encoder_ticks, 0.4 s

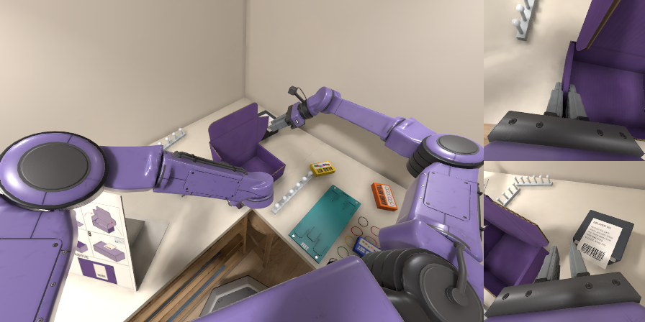R joints 99 65 72 77 122 61 -79, 636 -333 128, 42 62 -66, 83 -56 0, 22. L joints 116 -13 61 98 56 91 105, 434 -82 57, 54 22 -81, 38 -93 0, 13. Torso joints 683. Base. Head -18 50. Camera 123 -25 594, 61 -20 -77, -31 -95 0
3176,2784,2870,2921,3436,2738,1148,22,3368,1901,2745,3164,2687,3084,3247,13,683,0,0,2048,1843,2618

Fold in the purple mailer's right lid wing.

3169,2768,2872,2939,3441,2711,1159,22,3367,1900,2745,3162,2687,3084,3246,0,683,0,0,2048,1842,2619
